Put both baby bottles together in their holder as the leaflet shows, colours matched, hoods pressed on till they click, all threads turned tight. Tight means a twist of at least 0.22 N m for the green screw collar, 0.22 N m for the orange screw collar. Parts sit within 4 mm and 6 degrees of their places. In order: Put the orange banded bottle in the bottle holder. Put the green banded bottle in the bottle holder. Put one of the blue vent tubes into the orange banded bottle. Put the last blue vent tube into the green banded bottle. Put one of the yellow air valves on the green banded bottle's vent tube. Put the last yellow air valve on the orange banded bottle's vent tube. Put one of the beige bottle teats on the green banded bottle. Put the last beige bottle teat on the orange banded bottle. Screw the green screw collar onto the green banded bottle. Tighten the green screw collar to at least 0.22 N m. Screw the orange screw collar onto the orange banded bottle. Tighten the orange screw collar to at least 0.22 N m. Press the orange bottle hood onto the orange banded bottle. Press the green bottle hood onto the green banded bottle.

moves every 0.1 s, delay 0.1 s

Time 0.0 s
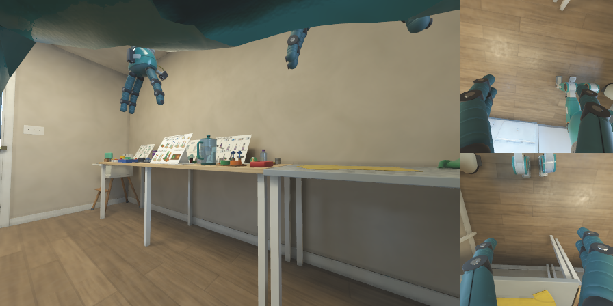C498 R544457308499600500413499549126t500425646i512574647m488574647e595424260 L441463360501600500587499452126t500575645i512426647m488426647e402424299 E528498

hold
R500498500 L500498500
R500494500e500503505 L500495500e498498502
R499489499e500503508 L500490499e496495503
R499486499e500498507 L500485499e496490502
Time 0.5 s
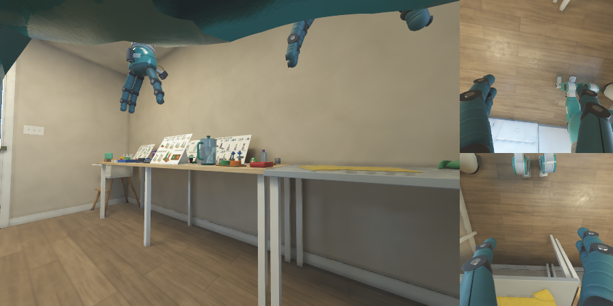C498 R544457308499600500413499549126t500425646i512574647m488574647e595426261 L441462360501600500588499452126t500575645i512426647m488426647e402425299 E528498

R500482499e498492505 L499481500e498485502
R500478500e497489504 L500477500501500500500e500481500
R500474500501500500500e495487504 L500474500e502480500
R500475500e495485502 L500475500e502480500
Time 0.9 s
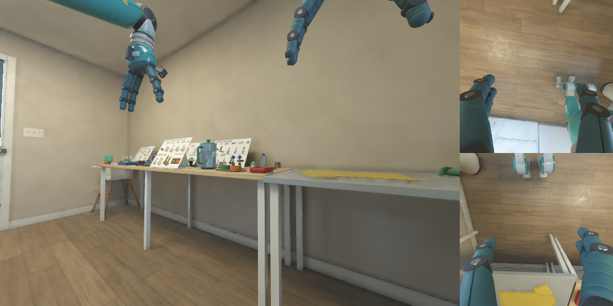C498 R544456307499600500413499549126t500425646i512574647m488574647e594431263 L440461360501600500587500452126t500575645i512426647m488426647e401427299 E528498

R500479500e496483500 L500479500e501480499
R500480500e497482499 L500480500e501480499
R500480500e496480498 L500479500e501480499
R500480500e497479497 L500480500e501480498
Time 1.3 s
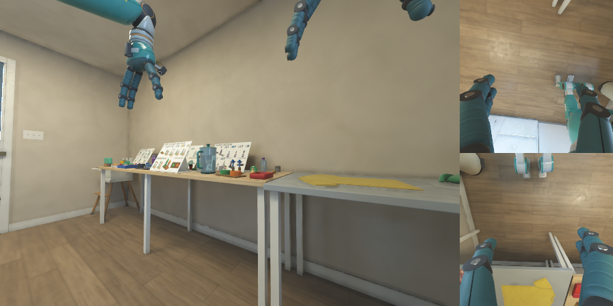C498 R543454307499600501413499549126t500425646i512574647m488574647e592432263 L440459359501600500587499452126t500575645i512426647m488426647e402426298 E528498

R500480500e497480497 L500480500e501479498
R500480500e497480498 L500480500e501478498
R499479500500500499500e497478497 L500479499e501477497
R499477499e496477497 L500477499e501476497
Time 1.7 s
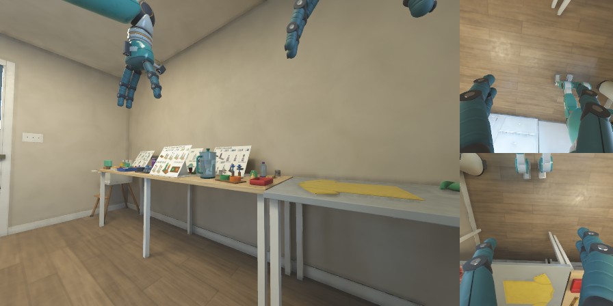C498 R543454306499600501413499549126t500425646i512574647m488574647e590432261 L440459358501600500587499452126t500575645i512426647m488426647e402426297 E528498

R500477499e497478496 L500477500e502475496
R500478500e497478496 L500477500501500499500e502475496
R500478500501500500500e497478496 L500477499e502475495
R500479499e498480496 L499480499e502476496
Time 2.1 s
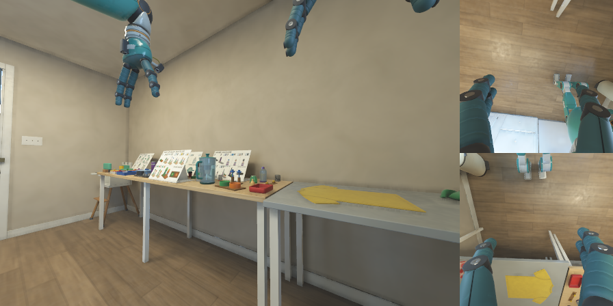C498 R542454305500600501413500549126t500425646i512574647m488574647e588432258 L439459357502600501587499451126t500575645i512426647m488426647e402425294 E528498

R499480499e497480496 L499480500e502476496
R499479500e495478495 L500478500e503474496
R500478500e495478494 L500478499e504472494
R500479500e495479494 L500480499e505472494
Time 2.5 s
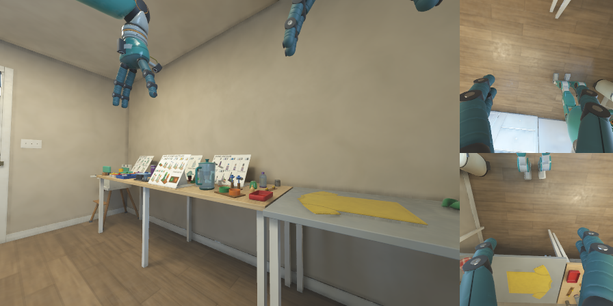C498 R541455303500600502413499549126t500425646i512574647m488574647e586433255 L438460355502600501587499452126t500575645i512426647m488426647e403424291 E528498

R500481500e494481494 L500481500e505473494
R500481500e493480493 L500480500e507472494
R500484501e492482492 L500483501e509473494
R501489501499500500500e492485492 L500489502500500501500e510476495
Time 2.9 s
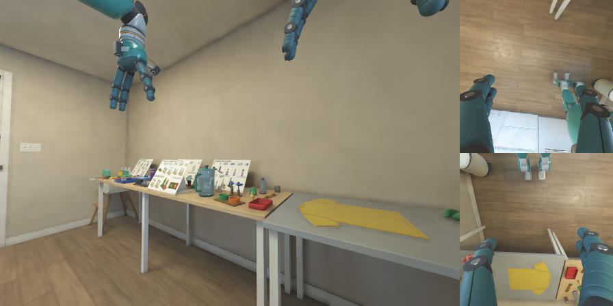C498 R541458302500600502413499549126t500425646i512574647m488574647e582436251 L437463354502600501587499452126t500575645i512426647m488426647e405424287 E528498

R501495502e493489493 L501494502499500501500e509483498
R502500503499500501500 L502499502e506492500
R501504503 L501504502
R500501502 L500501502500500500500
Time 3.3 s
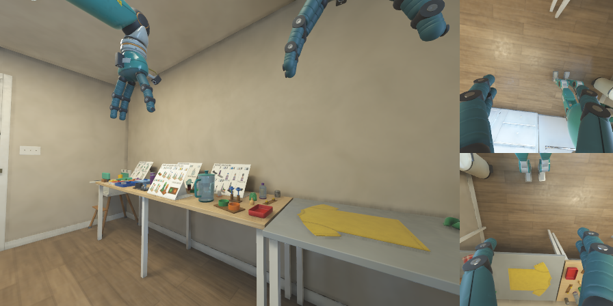C498 R541465303499600499413500549126t500425646i512574647m488574647e579439248 L438470355501600499587499452126t500575645i512426647m488426647e409424286 E528498

hold
hold
R500498498 E500509
hold
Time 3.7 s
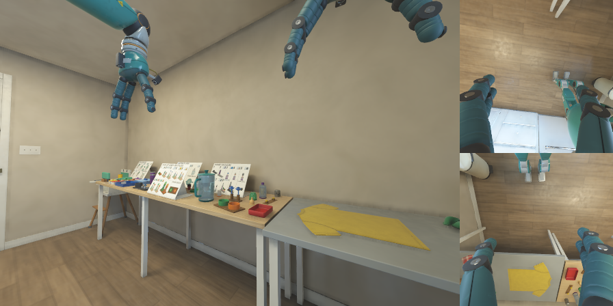C498 R541464303499600500413499548126t500425646i512574647m488574647e579439248 L438469355501600500587499451126t500575645i512426647m488426647e409424287 E528498

hold
hold
hold
hold
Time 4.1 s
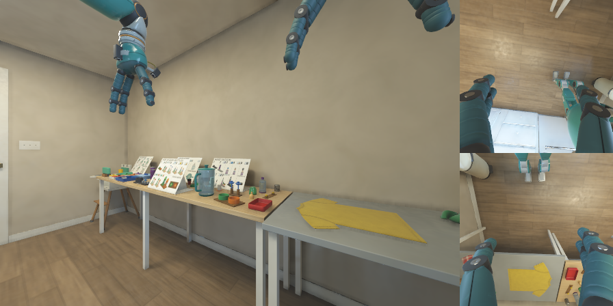C500 R541464302499600500413499549126t500425646i512574647m488574647e579438248 L438469355501600500587499451126t500575645i512426647m488426647e409423286 E528500

hold
hold
L498499499
L496497499501499500500
L493496498
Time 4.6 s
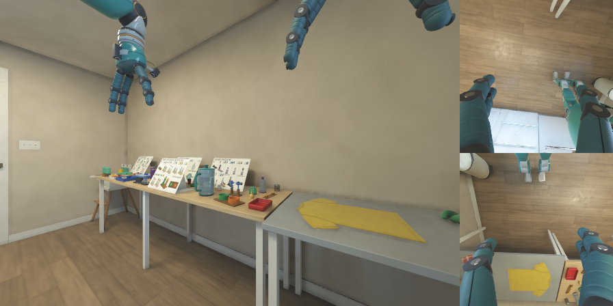C500 R541464302499600500413499549126t500425646i512574647m488574647e579438248 L437469354501600500588499452126t500575645i512426647m488426647e409423286 E528500

L491495497501499500500
L488494497501498500500e494497493
L485493496502498500500e493496492
L483492495502498501500
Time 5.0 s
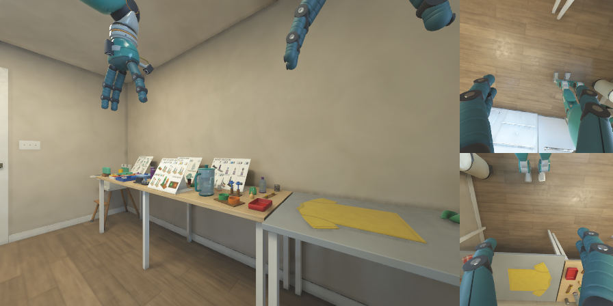C500 R541464302499600500413499549126t500425646i512574647m488574647e579439247 L433466353501600502589500454126t500575645i512426647m488426647e406423284 E528500

L481494495501498501500
L480493494502497500500e487500490
L478494493502497499500e486499488
L477495492501497499500e485501488
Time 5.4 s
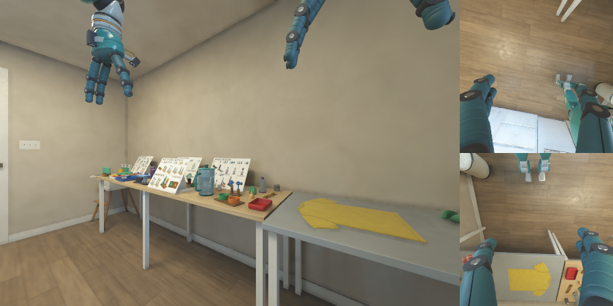C500 R541463302499600500413499549126t500425646i512574647m488574647e579438248 L425463352500600504590502457126t500575645i512426647m488426647e401422280 E528500

L476496491501497499500e484502488
L476500491501497499500e483505489
L476501491501498499500e482507489
L477503491500498498500e482508490
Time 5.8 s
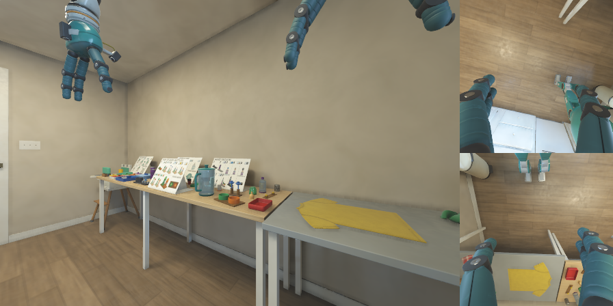C500 R541464302499600500413499549126t500425646i512574647m488574647e579438248 L415462348502600507592501461126t500575645i512426647m488426647e393424275 E528500

L478505491500498498500
L480508491499499498500
L482511492499499498500e483513494
L485513493499500498500e482515495
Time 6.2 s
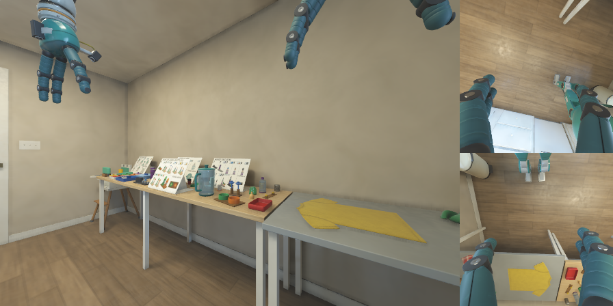C500 R541463302499600500413499548126t500425646i512574647m488574647e579438248 L405464344505600507593498463126t500575645i512426647m488426647e385428271 E528500

L488515493498501498500e484515497
L491516494498502497500e485516499
L495517495498502497500e487517501
L498517496498503498500e489517503
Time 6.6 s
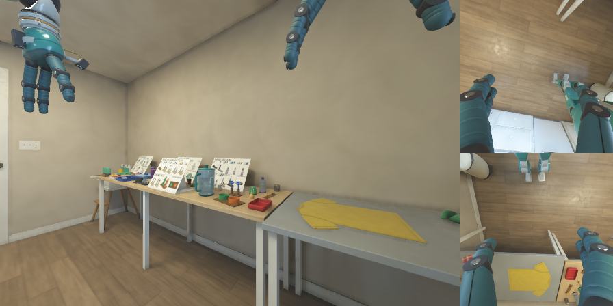C500 R541464302499600500413499549126t500425646i512574647m488574647e579438248 L399472341510599504592492462126t500575645i512426647m488426647e378435269 E528500

L502518498497505498500e490517505
L505517499498505498500e492516507
L508516499498505499500e493516508
L511516500498507500500e496516510
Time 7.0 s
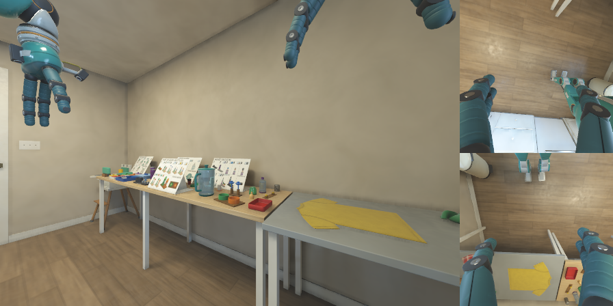C500 R541463302499600500413499548126t500425646i512574647m488574647e579438247 L400478340513599501590489457126t500575645i512426647m488426647e373442270 E528500

L513512501499507500500e497513510
L514512501499507500500e499512511
L515509501499508500500e500510510
L516509501499508501500e502509512
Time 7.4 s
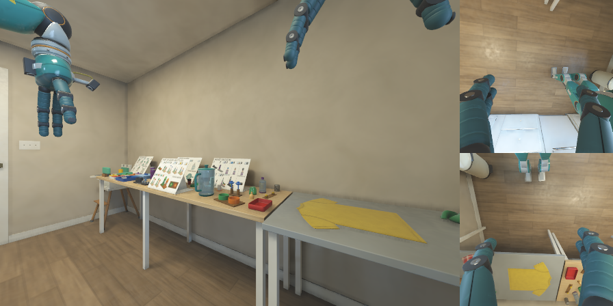C500 R541463302499600500413499548126t500425646i512574647m488574647e579438247 L406485340513599497584487447126t500575645i512426647m488426647e372448275 E528500

L517505501500508502500e502507510
L517504501501508502500e503505511
L516503501501507502500e504504510
L515502501501507502500
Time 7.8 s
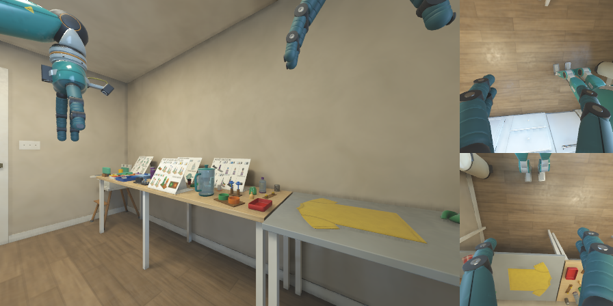C500 R541463302499600500413499549126t500425646i512574647m488574647e579438247 L413487340510599496577490437126t500575645i512426647m488426647e373452280 E528500

L515501501501507503500
L514498500501506503500
L512499500501505502500
L511498500502505502500
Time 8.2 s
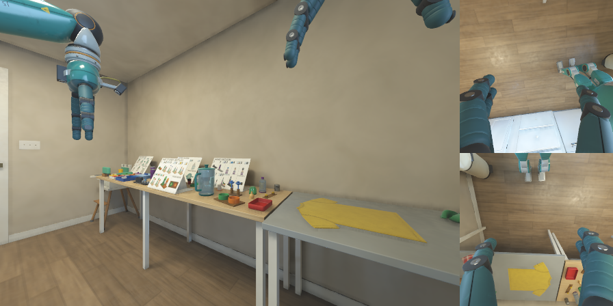C500 R541463302499600500413499549126t500425646i512574647m488574647e579438248 L419487340505600496571494430126t500575645i512426647m488426647e375452284 E528500

L510498500502505502500
L508498500501504502500
L506498500501503502500
L506498500501503502500e504497502
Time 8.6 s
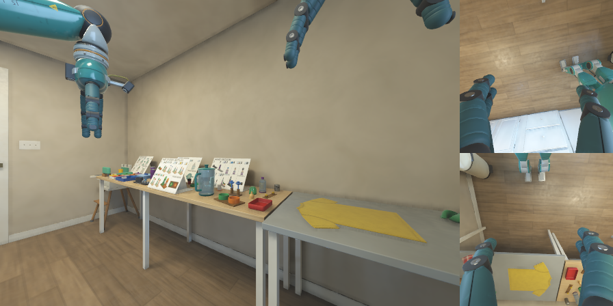C500 R541463302499600500413499549126t500425646i512574647m488574647e579438248 L423486340502600499566498425126t500575645i512426647m488426647e377452286 E528500

L505499500501502501500e503497501
L503499500501501501500e502498500
L501501500500501501500e501499501
hold
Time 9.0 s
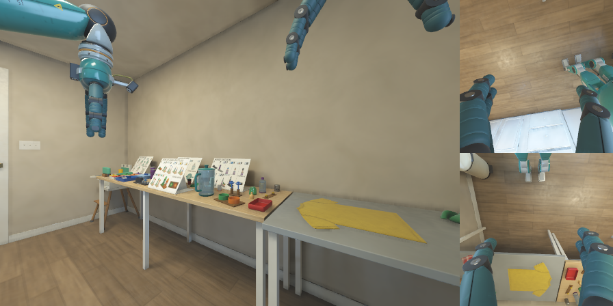C500 R541464302499600500413499549126t500425646i512574647m488574647e579438248 L425487340500600500564500423126t500575645i512426647m488426647e378451287 E528500

hold
hold
hold
R513506493500502500500t500504500i500496500m500496500e515498490
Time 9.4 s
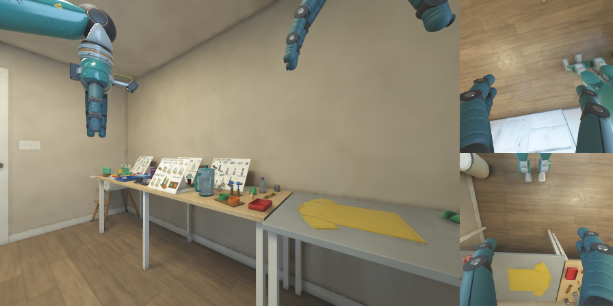C500 R541464302499600500413499549126t500425646i512574647m488574647e579439248 L425487340500600500564500423126t500575645i512426647m488426647e378451287 E528500

R528512486500505500500t500512500i500488500m500488500e530495477
R541517480500507500500e537491466
R546520477500507500500t500510499i500490499m500490499e537489458
R549522475500508500500t500507499i500489499m500489499e537498459
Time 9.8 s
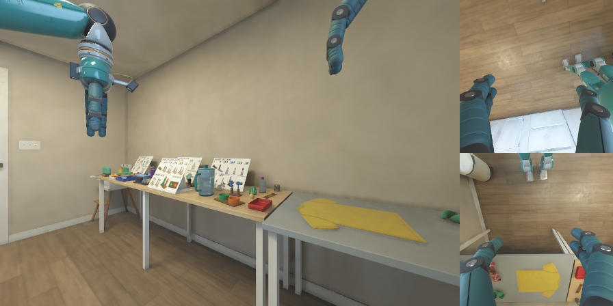C500 R554470296500600500417500555109t500436646i512562647m488562647e589436238 L425486340500600500564500423126t500575645i512426647m488426647e378451287 E528500

R549522476500508500500t500506500i500489500m500489500e536509463
R550523476499508500500t500506500i500488500m500488500e533514465
R550523476499508500500t500506500i500487500m500487500e529514464
R549522475500508500500t500507500i500488500m500488500e526514461
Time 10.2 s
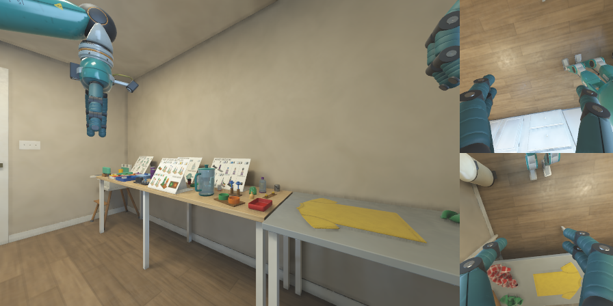C500 R576479284500600500424500565088t500444646i512549647m488549647e605438221 L425486340500600500564500423126t500575645i512426647m488426647e378451287 E528500

R548524475500508500500t500508500i500488500m500488500e522515464
R545526478500507500500t500509500i500488500m500488500e518514465
R541527480500507500500t500509500i500488500m500488500
R530525486500506499500t500509500i500488500m500488500
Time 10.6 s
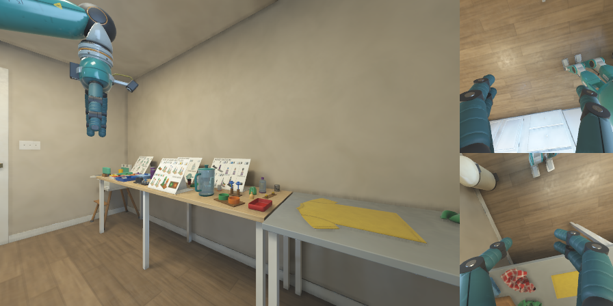C500 R596491274499600500432499573064t500453645i512535647m488535647e615445205 L425486340500600500564500423126t500575645i512426647m488426647e378451287 E528500

R519522491500504499500t500509500i500494500m500494500
R509514496t500512500i500495500m500495500
R502504499500501500500t500512500i500496500m500496500
Rt500512500
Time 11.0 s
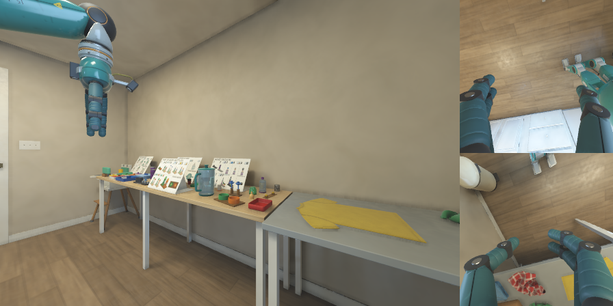C500 R604498270500600500436500577043t500465646i512526647m488526647e618449197 L425486340500600500564500423126t500575645i512426647m488426647e378451287 E528500

Rt500504499i500496499m500496499
R500500500t500513496i500488497m500488497
Rt500503500i500498500m500498500
Rt500512497i500493498m500493498 B501501500
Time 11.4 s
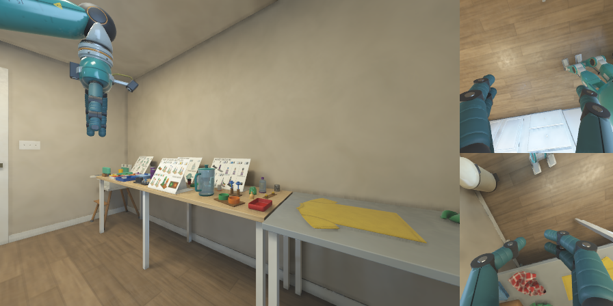C500 R604498270500600500436500577024t500477644i512518645m488518645e618449197 L425486340500600500564500423126t500575645i512426647m488426647e378451287 E528500

Rt500497502i500506502m500506502 B503503500
B504505500
B506506499
B508508499
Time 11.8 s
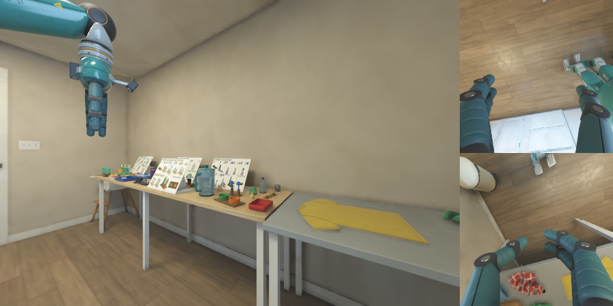C500 R604498270500600500436500577027t500477645i512521647m488521647e618449197 L425486340500600500564500423126t500575645i512426647m488426647e378451287 E528500

Ri500501500m500501500 B510510499
B512512499
B513514499
B515515499
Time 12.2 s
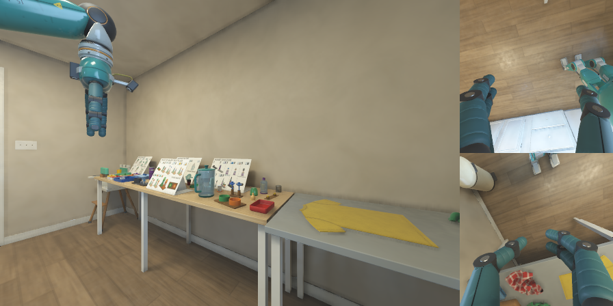C500 R604498270500600500436500577030t500476645i512523647m488523647e618449196 L425486340500600500564500423126t500575645i512426647m488426647e378451286 E528500

B516517499
B518519499
B520520499
B522522498
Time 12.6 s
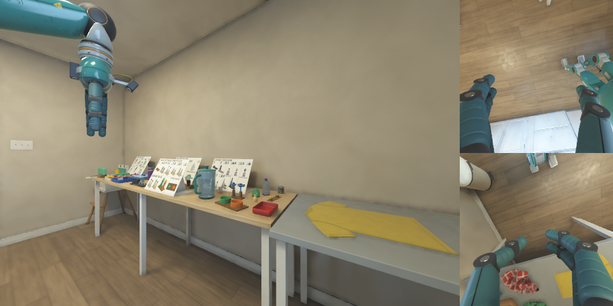C500 R604498270500600501436500577030t500476645i512523647m488523647e619449196 L425486340500600500564500423126t500575645i512426647m488426647e378451286 E528500

B523524498
B524525498
B525526498
B527528498
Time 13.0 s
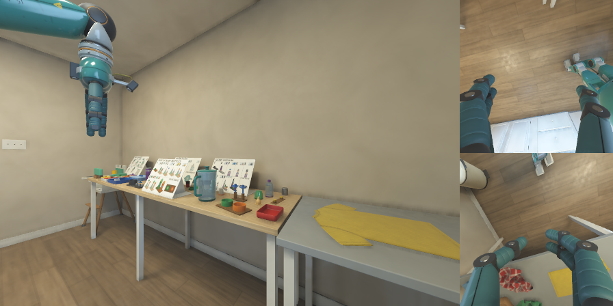C500 R604498270500600500436500577030t500476645i512523647m488523647e619449196 L425486340500600500564500423126t500575645i512426647m488426647e379451285 E528500

B528529498
B529530498
B531532498
B532533498
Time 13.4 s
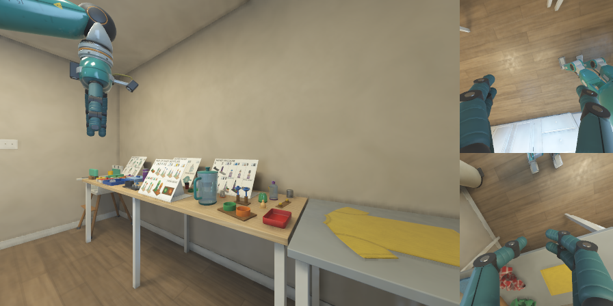C500 R604498270500600500436500577030t500476645i512523647m488523647e619449195 L425486340500600500564500423126t500575645i512426647m488426647e379451285 E528500

B533534498
B534535497
B534535497
B535536497
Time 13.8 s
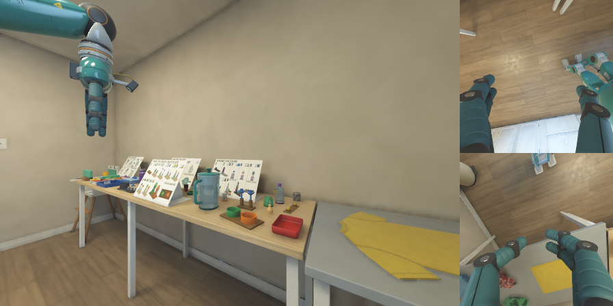C500 R604498270500600500436500577030t500476645i512523647m488523647e619449195 L425486340500600500564500423126t500575645i512426647m488426647e379451285 E528500

B536537498
B537538498
B538538497
B538539497
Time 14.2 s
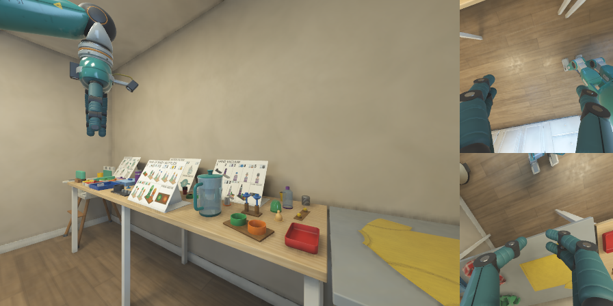C500 R604498270500600500436500577030t500476645i512523647m488523647e619449195 L425486340500600500564500423126t500575645i512426647m488426647e379451284 E528500

B538539497
B538540497
B539540497
B539540497
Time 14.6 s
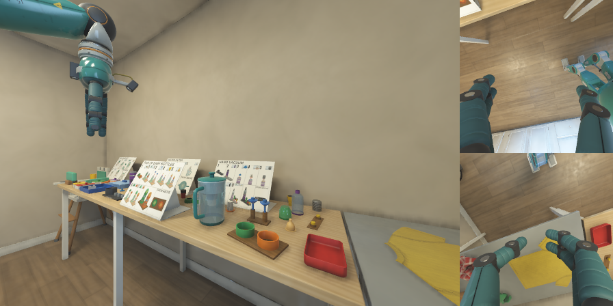C500 R604498270500600500436500577030t500476645i512523647m488523647e618449197 L425486340500600500564500423126t500575645i512426647m488426647e378451287 E528500

B539540497
B539540497
B539540497
B539540497
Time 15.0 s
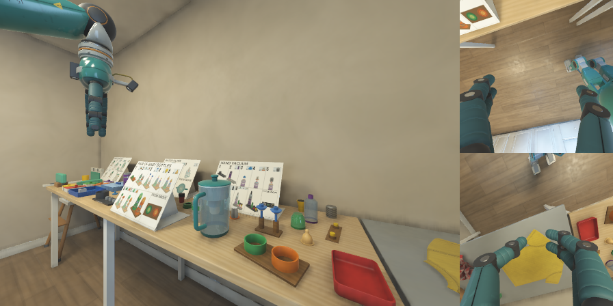C500 R604498270500600500436500577030t500476645i512523647m488523647e619449195 L425486340500600500564500423126t500575645i512426647m488426647e379451284 E528500

B538540498
B538539498
B538539497
B537539497
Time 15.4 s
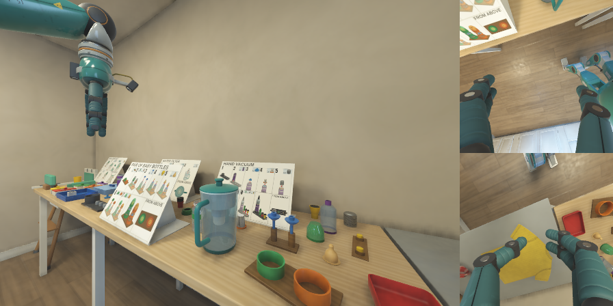C500 R604498270500600500436500577030t500476645i512523647m488523647e619449195 L425486340500600500564500423126t500575645i512426647m488426647e379451284 E528500

B536537497
B536536497
B535536497
B534536498
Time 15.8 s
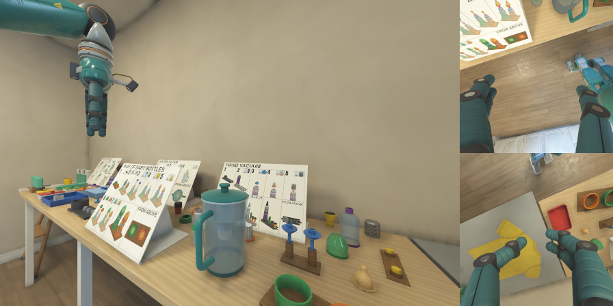C500 R604498270500600500436500577030t500476645i512523647m488523647e619449195 L425486340500600500564500423126t500575645i512426647m488426647e379451285 E528500

B533535498
B533533498
B532532498
B531531498
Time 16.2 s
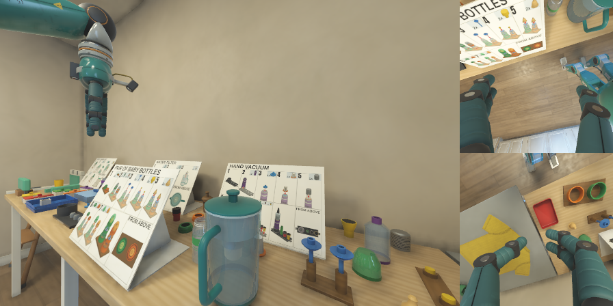C500 R604498270500600500436500577030t500476645i512523647m488523647e619449195 L425486340500600500564500423126t500575645i512426647m488426647e379451285 E528500

B529530497
B527529497
B526528498
B525526499
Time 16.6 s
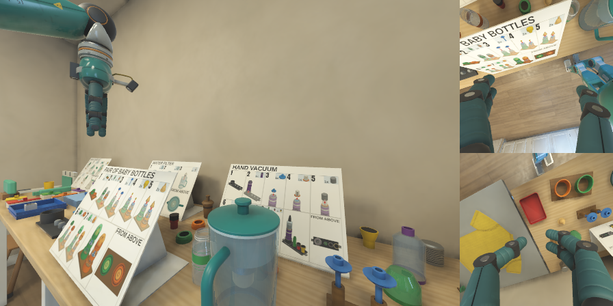C500 R604498270500600500436500577030t500476645i512523647m488523647e619449195 L425486340500600500564500423126t500575645i512426647m488426647e379451285 E528500

B524524499
B523523498
B521521498
B519520498
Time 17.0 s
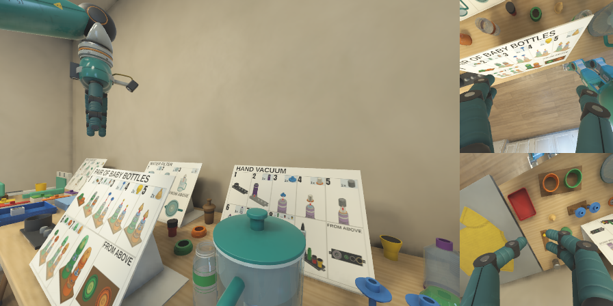C500 R604498270500600500436500577030t500476645i512523647m488523647e619449196 L425486340500600500564500423126t500575645i512426647m488426647e378451285 E528500

B517518499
B516517499
B515515499
B513513499
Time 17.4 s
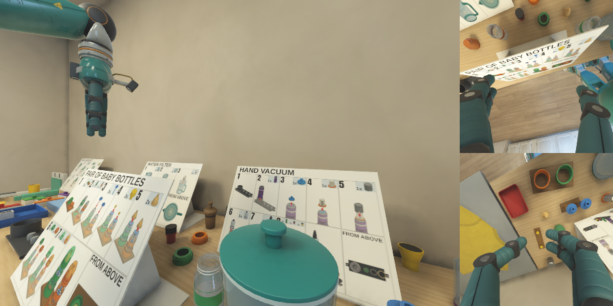C500 R604498270500600500436500577030t500476645i512523647m488523647e619449196 L425486340500600500564500423126t500575645i512426647m488426647e378451286 E528500

B511511499
B509509499
B507507500
B505506500
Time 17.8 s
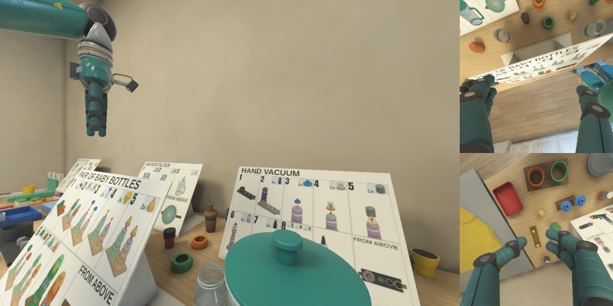C500 R604498270500600500436500577030t500476645i512523647m488523647e618449197 L425486340500600500564500423126t500575645i512426647m488426647e378451287 E528500

B504504500
hold
hold
hold
